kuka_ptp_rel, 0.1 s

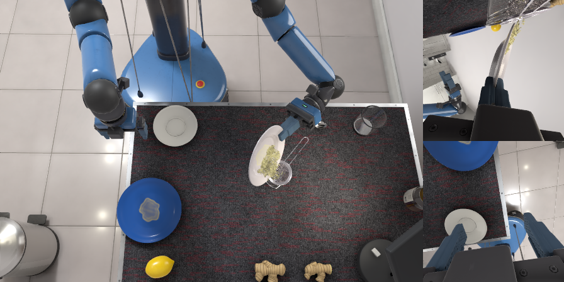R joints -19 41 74 0 -114 19, 620 -34 194, 0 0 -100, 0 -100 0, 94. L joints 44 31 42 86 -90 48, 600 409 136, 68 -73 -7, 68 59 43, 4. Torso joints 673. Camera 954 200 1076, -33 0 -94, 0 100 0

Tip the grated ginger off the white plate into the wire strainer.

R: PTP_REL {A1 0.01, A2 -0.03, A3 0.06, A4 0.01, A5 -0.02, A6 -0.01}
L: PTP_REL {A1 -0.03, A2 -0.29, A3 0.61, A4 0.32, A5 0.42, A6 1.84}
L: GRIP(0.0)
